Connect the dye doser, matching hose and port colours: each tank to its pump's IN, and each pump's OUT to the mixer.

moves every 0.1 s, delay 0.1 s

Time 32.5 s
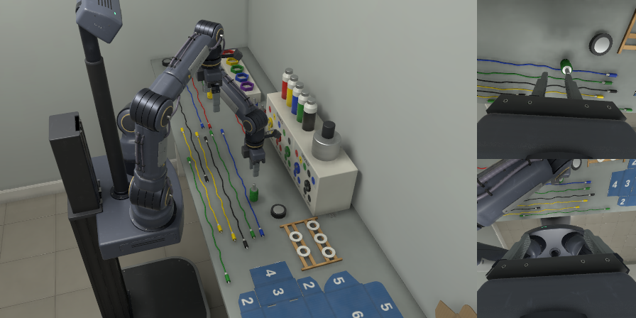C540 R478710571500600500529500404110e443672504 L514795578500600500529500404035e463701629

L499506486
L499503495
hold
hold
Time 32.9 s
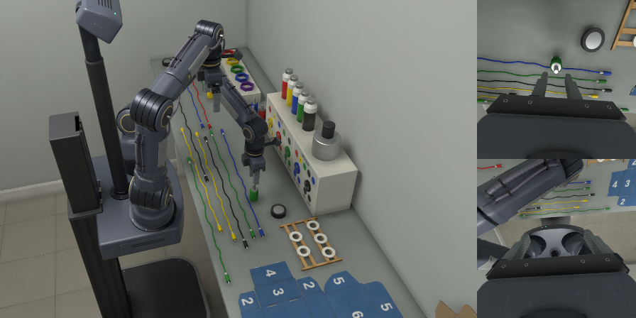C540 R478710571500600500529500404110e443672504 L514798573500600500529500404035e466703624

L500508500
L500517499e509511501
L500520499e510513500
L499518500e507510499
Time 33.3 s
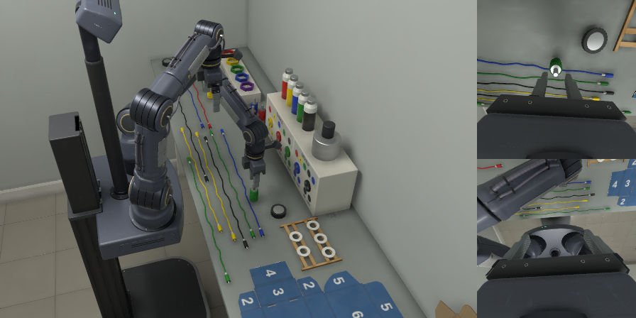C540 R478710571500600500529500404110e443672504 L514802573500600500529500404035e468705624

L499515500e505507498
L499512500
L499507500
L499502500
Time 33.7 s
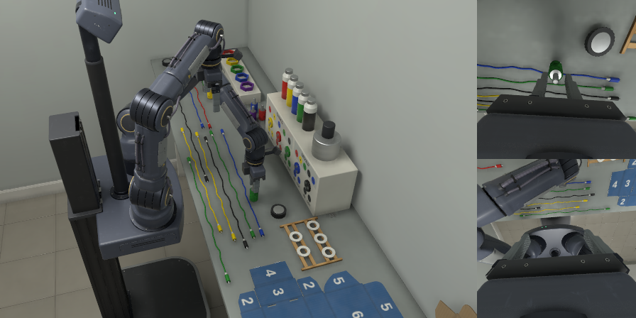C540 R478710571500600500529500404110e443672504 L514809573500600500529500404035e470708623

hold
L499499500500500500466
hold
L499499500
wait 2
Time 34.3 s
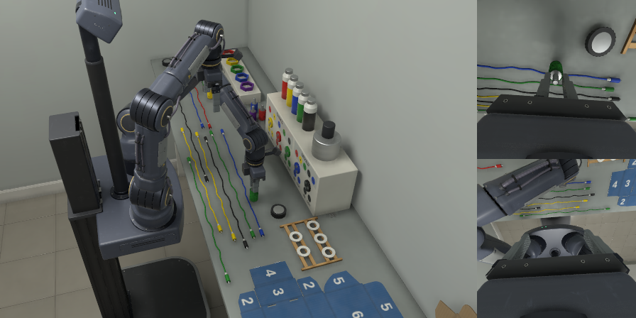C540 R478710571500600500529500404110e443672504 L514809573500600500529500404011e470709623

hold
hold
hold
L499487502
L499475506
